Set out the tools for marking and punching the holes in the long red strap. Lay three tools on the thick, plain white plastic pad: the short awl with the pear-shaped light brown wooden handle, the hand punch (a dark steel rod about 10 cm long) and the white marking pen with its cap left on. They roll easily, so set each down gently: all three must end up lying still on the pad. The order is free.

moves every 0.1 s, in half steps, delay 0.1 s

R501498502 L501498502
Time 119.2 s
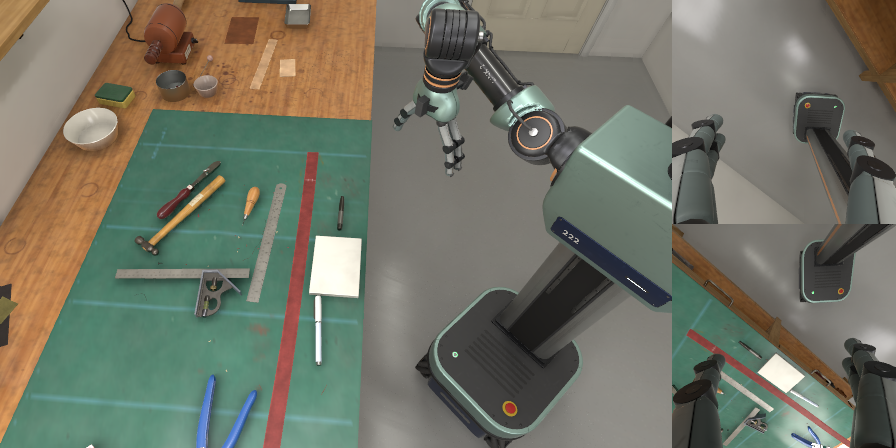C556 R543657400500600500566500425126t500425646i512574647m488574647e557633470 L646684258500600500434500576126t500575645i512426647m488426647e723609268

hold
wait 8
R503496500e500498500 L503496500
R503488500e500488500 L503488500e502494496
R503474500e500476500 L503476500e502478499
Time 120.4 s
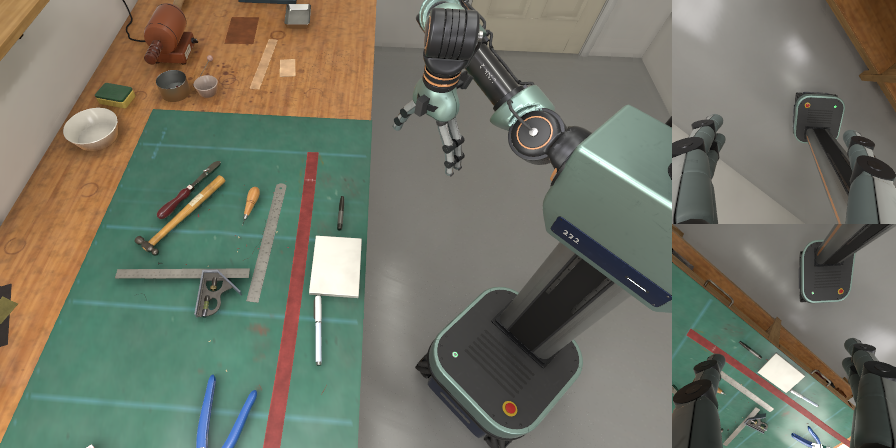C556 R543656400500600500566500425126t500425646i512574647m488574647e557633470 L646683258500600500434500576126t500575645i512426647m488426647e723609268

R503462500e497466500 L501462502e500464500
R503452500e508448501 L501452502e500452503
R501444502e528422505 L501444502e499444508
R501442502e532416504 L503442500e498442511
R503450500e516438501 L503450500e499450506
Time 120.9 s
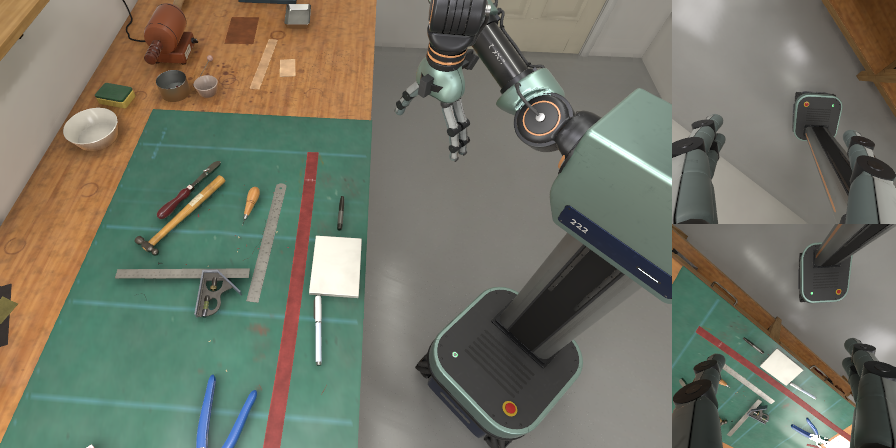C556 R543645401500600500566500425126t500425646i512574647m488574647e560621471 L645672258500600500434500576126t500575645i512426647m488426647e723599269

R503454500e503454500 L501454502e500456500
R502458499e493466500 L501460502e500460497
R500458500e493464500 L501458502e500460497
R501456502e500458500 L501456502e500456500
R504458502e500462500 L501458502e500460500
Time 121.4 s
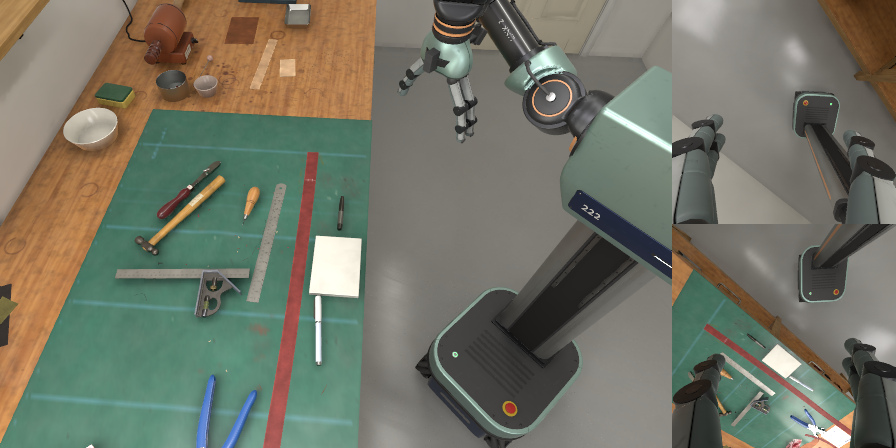C556 R543633400500600500566500425126t500425646i512574647m488574647e562607471 L646660258500600500434500576126t500575645i512426647m488426647e723587269

R504456502e500458500 L503456500e500458500
R503456500e500458500 L503458500e500460497
R500454500e503452500 L503456500e500456500
R500454500e502454499 L501456502e500456500
R503458500e494464499 L501456502e500458497
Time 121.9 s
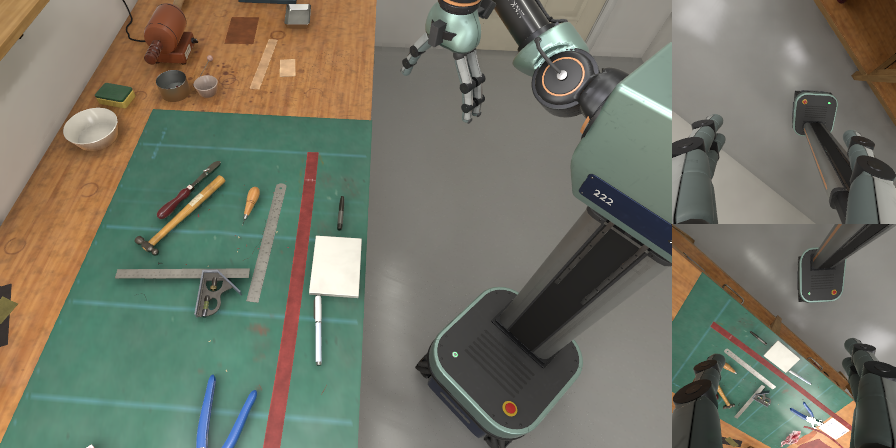C556 R543622400500600500566500425126t500425646i512574647m488574647e562596471 L646649258500600500434500576126t500575645i512426647m488426647e723576269

R504456502e497460500 L501456502e500458500
R501456502e497460500 L501456502e500458500
R501464502e479482498 L503464500e501466492
R503476500e465506495 L503476500e502480486
Re478508496
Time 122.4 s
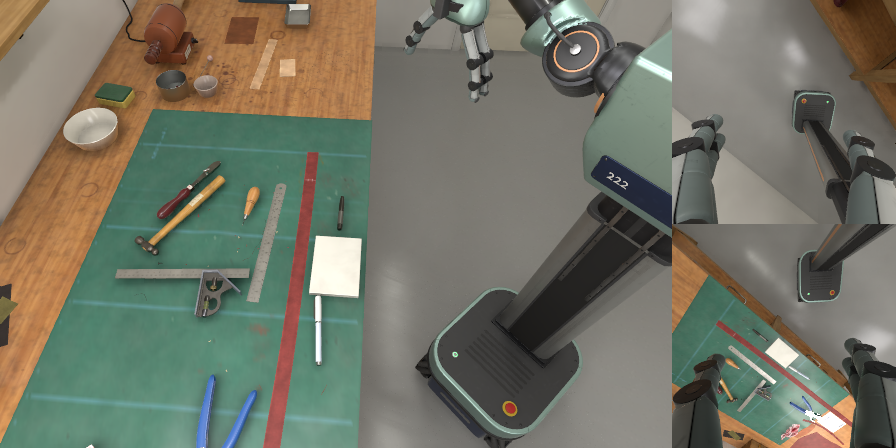C556 R543612401500600500566500425126t500425646i512574647m488574647e560587470 L646639258500600500434500575126t500575645i512426647m488426647e723565269

hold
hold
hold
L504496502
R501498502t500503500i500497500m500497500
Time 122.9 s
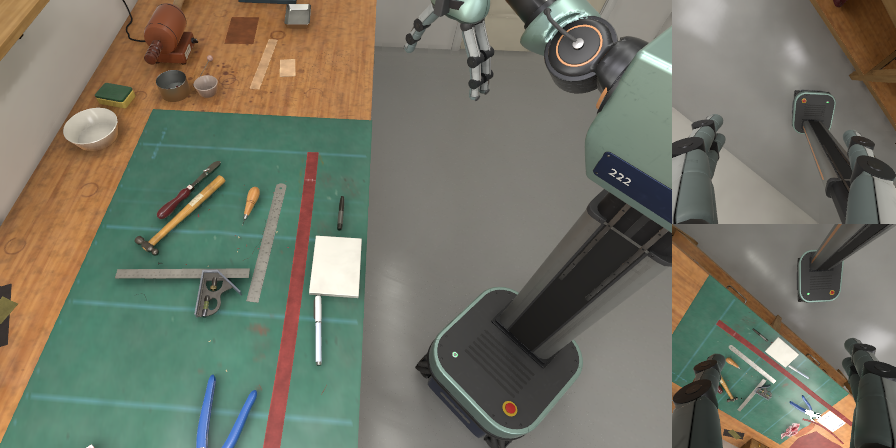C556 R543611400500600500566500425126t500425646i512574647m488574647e557588470 L646638258500600500434500576126t500575645i512426647m488426647e723564268

R481498494495494503500t500512500i500489500m500489500
R460500484489488505500i500488500m500488500
R438504475483484507500t500510499i500489499m500489499
R421506467481480511500t500507499i500490499m500490499e434576468
R408510462478478513500t500506500i500489500m500489500e435578460
